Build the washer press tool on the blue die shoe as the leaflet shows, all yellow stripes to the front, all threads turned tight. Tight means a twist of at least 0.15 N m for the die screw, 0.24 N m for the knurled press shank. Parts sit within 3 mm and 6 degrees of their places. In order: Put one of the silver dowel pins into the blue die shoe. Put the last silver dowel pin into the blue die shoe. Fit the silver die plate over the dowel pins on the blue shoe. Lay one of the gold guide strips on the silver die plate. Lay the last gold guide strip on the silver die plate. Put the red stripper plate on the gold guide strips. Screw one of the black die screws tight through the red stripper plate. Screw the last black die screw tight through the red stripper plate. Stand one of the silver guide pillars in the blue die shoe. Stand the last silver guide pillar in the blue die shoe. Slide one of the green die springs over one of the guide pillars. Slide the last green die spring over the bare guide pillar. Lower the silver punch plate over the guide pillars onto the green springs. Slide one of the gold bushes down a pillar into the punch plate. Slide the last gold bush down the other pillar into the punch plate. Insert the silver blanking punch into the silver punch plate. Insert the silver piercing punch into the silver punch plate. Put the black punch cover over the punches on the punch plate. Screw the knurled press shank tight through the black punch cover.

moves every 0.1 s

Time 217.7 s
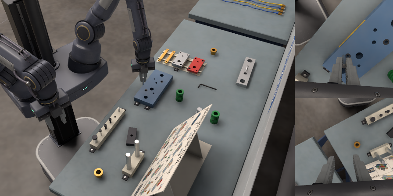C547 R421713410500600500577500564036e357636451 L494775530500600500599500517007e478644554

L529503541
L526503537
L522503532
L515501523
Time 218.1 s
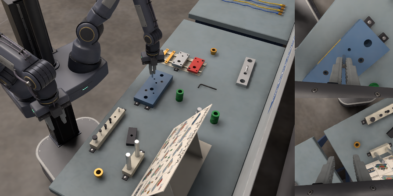C547 R421713410500600500577500564036e357636451 L505777545500600500599500517007e480646563

L509500515
L504500506
hold
L499499500
hold
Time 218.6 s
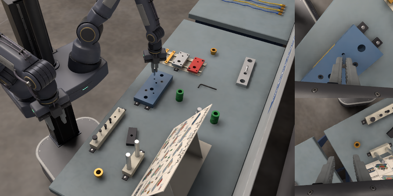C547 R421713410500600500577500564036e357636451 L507777548500600500599500517007e480647565

hold
hold
hold
L499499499
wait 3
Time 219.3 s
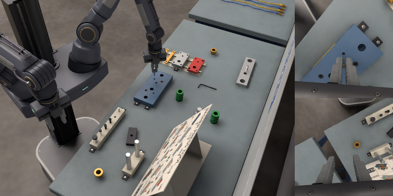C547 R421713410500600500577500564036e357636451 L507777547500600500599500517007e480647565

L499506498
L499512496501500500500
L500511497
L500507499
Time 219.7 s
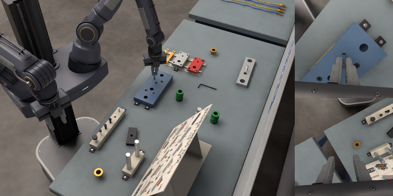C547 R421713410500600500577500564036e357636451 L507781546500600501599500517007e484649563

L499506501
L498507501
L499507500
L498506500
